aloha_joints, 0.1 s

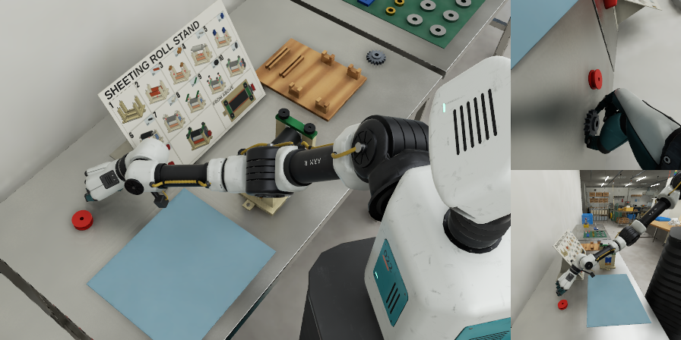R joints 24 31 46 42 -24 -67, 528 -581 9, 25 -55 -80, 92 40 2, 30, tips 12 15 124, 15 76 125, 6 44 68, -10 40 60, -21 39 55. Torso joints 451. Base. Camera 312 279 1233, -11 -56 -82, -98 21 0
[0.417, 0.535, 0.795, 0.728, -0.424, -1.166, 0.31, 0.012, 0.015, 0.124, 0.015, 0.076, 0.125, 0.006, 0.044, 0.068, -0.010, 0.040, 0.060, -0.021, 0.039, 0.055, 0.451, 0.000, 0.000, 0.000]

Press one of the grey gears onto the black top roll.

[0.418, 0.534, 0.791, 0.735, -0.425, -1.171, 0.15, 0.016, 0.037, 0.120, 0.017, 0.058, 0.121, 0.006, 0.044, 0.065, -0.010, 0.041, 0.059, -0.021, 0.039, 0.053, 0.451, 0.000, 0.000, 0.000]
